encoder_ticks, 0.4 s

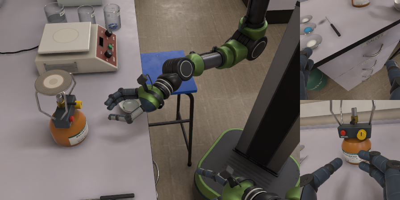R joints 14 -14 118 37 -30 63, 579 -367 98, 77 -58 -24, -60 -80 -1, 28, tips 0 -22 144, 12 23 146, -12 23 146. L joints -9 27 75 59 -112 12, 620 -56 59, 29 -80 -53, -96 -21 -21, 126, tips 0 75 145, 12 -74 147, -12 -74 147. Torso joints 636. Camera 919 51 724, -52 -42 -74, -64 77 1
2210,1894,3388,2469,1703,2766,28,0,-22,144,12,23,146,-12,23,146,1949,2355,2896,2724,774,2187,126,0,75,145,12,-74,147,-12,-74,147,636

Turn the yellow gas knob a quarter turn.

2188,1917,3317,2426,1891,2789,32,0,-25,145,12,24,147,-12,24,147,1949,2355,2896,2724,774,2187,126,0,75,145,12,-74,147,-12,-74,147,636
